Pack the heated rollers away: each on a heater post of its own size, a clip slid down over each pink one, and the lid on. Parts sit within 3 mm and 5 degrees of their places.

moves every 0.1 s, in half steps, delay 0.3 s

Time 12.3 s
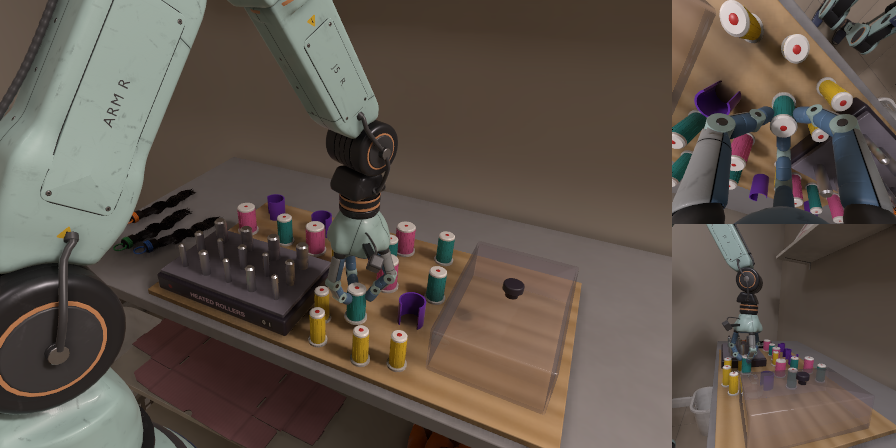C531 R507621402500600500404500529026t500479646i518510645m482510646e468491365

R418456544t500511495i486492493m514492493
R403478552m515492493
R395488556
R396492554m514492493
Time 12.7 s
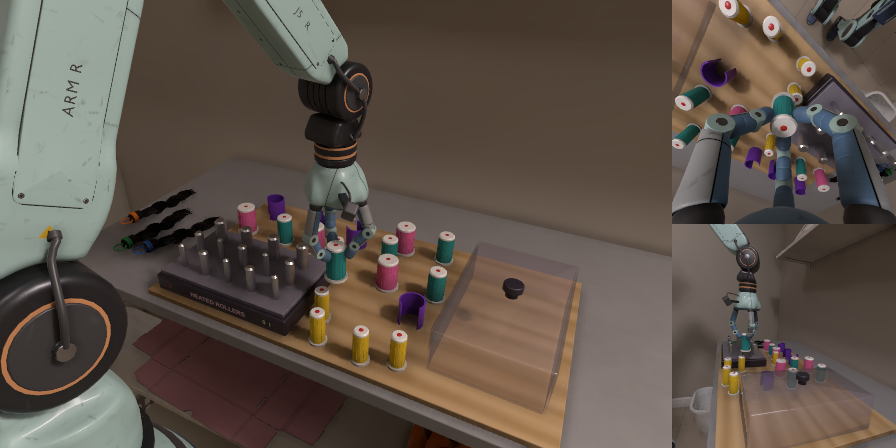C531 R497604407501600501404501529025t500479646i518510646m482510646e457484357

R393492555
R395492556
R395494556
R398498555
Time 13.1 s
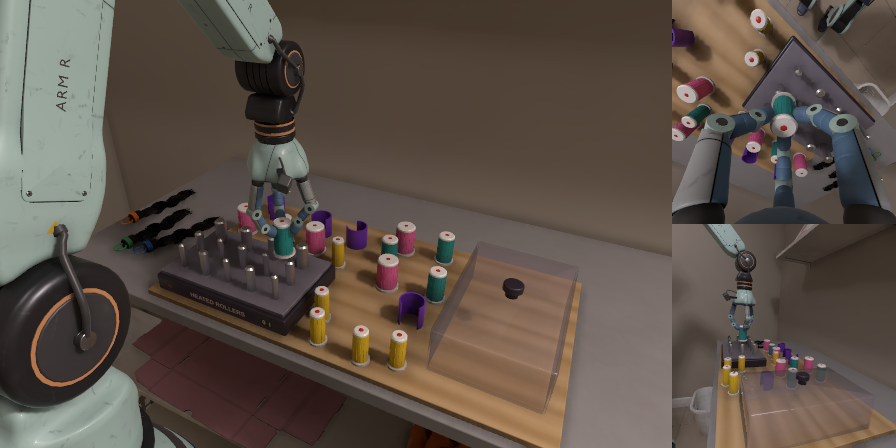C531 R474601419501600500404501529025t500479646i518510646m482510646e449482357

R398500553
R408502549
R425506540
R450510527
